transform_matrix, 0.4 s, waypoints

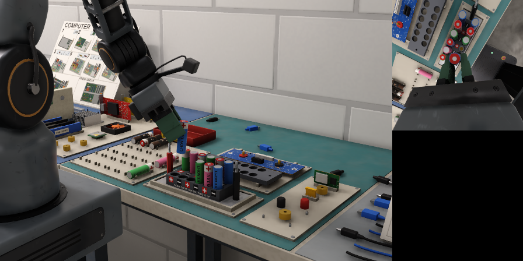R 418 -22 928, 24 -47 -85, -85 -53 5, 16. Base. Camera -319 -603 1213, 78 56 -29, 58 -81 -1
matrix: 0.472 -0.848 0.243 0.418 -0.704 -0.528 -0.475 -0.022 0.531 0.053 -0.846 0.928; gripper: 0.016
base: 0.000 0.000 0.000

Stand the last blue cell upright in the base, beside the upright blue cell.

matrix: 0.392 -0.872 0.293 0.416 -0.689 -0.490 -0.534 -0.042 0.609 0.008 -0.793 0.882; gripper: 0.000
